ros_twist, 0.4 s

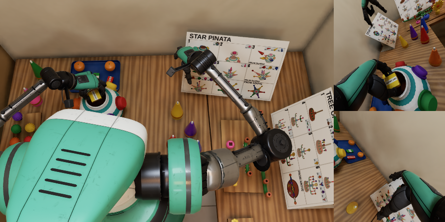R 462 -233 303, 0 -1 -100, 94 34 0, 96, tips 15 -12 123, 23 106 124, 6 106 125, -10 40 66, -21 39 60. L 404 119 215, 0 1 -100, -43 90 1, 37, tips 16 -20 124, 24 -72 125, 7 -72 125, -10 -43 56, -22 -42 51. Base. Camera -131 -160 1312, 38 0 -92, -2 -100 0

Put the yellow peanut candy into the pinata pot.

right_twist: {linear: {x: 0.000, y: 0.000, z: 0.000}, angular: {x: 0.00, y: 0.00, z: 0.00}}
right_gripper: {position: 0.096}
right_thumb: {thumb_x: 0.000, thumb_y: 0.000, thumb_z: 0.000}
right_index: {index_x: 0.000, index_y: 0.000, index_z: 0.000}
right_middle: {middle_x: 0.000, middle_y: 0.000, middle_z: 0.000}
right_ring: {ring_x: 0.000, ring_y: 0.000, ring_z: 0.000}
right_little: {little_x: 0.000, little_y: 0.000, little_z: 0.000}
left_twist: {linear: {x: 0.001, y: -0.001, z: -0.026}, angular: {x: 0.00, y: 0.00, z: 0.00}}
left_gripper: {position: 0.022}
left_thumb: {thumb_x: 0.000, thumb_y: 0.000, thumb_z: 0.000}
left_index: {index_x: 0.000, index_y: 0.000, index_z: 0.000}
left_middle: {middle_x: 0.000, middle_y: 0.000, middle_z: 0.000}
left_ring: {ring_x: 0.000, ring_y: 0.000, ring_z: 0.000}
left_little: {little_x: 0.000, little_y: 0.000, little_z: 0.000}
cmd_vel: {linear: {x: 0.000, y: 0.000}, angular: {z: 0.000}}
